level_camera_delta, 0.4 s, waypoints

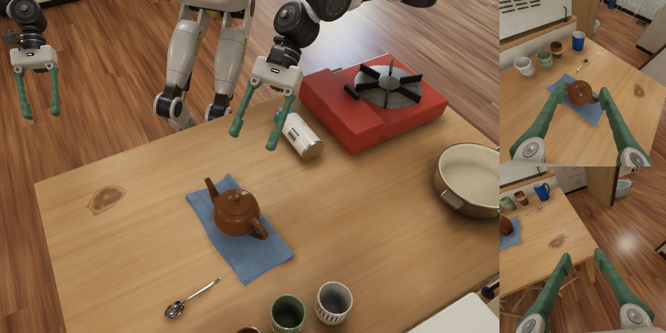R -528 687 739, 16 58 -80, -98 0 -19, 50. L 7 604 572, -36 60 -71, -89 1 46, 70. Camera 1559, 0 78 63, 100 0 0

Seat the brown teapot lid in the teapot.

done
